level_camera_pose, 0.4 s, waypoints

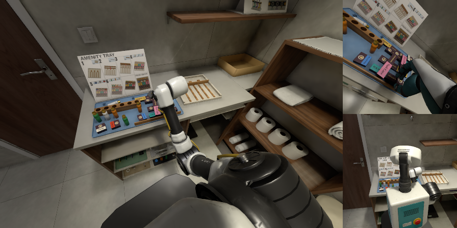R -20 460 466, 0 100 1, -34 0 94, 16, tips 15 32 124, 23 62 125, 7 63 125, -10 41 66, -22 39 59. Base. Head -32 47. Camera 580, 2 75 66, 100 -2 0
R495615366500600501466500594016t500500500i500500500m500500500r500500500l500500500 B500500500 E500500

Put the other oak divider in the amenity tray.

R495616368500600500466500594016l500500499 B499501501
